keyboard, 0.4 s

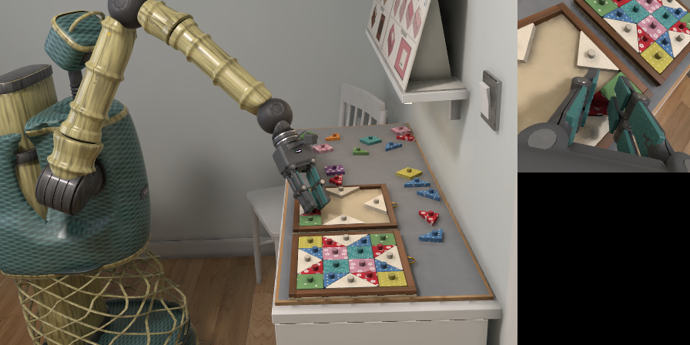R 78 576 1234, 33 73 -60, -88 0 -48, 24. Base. Camera 629, -3 37 93, 100 9 0

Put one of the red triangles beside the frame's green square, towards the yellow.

> d1 r14 w1
